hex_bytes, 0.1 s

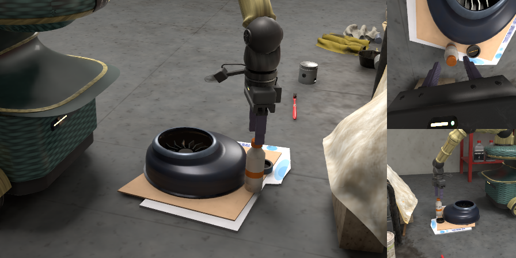R 154 534 1072, 2 100 1, -9 0 100, 55. Camera 692, 1 44 90, 100 -2 0

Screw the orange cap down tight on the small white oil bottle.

83780E7658207487FC808
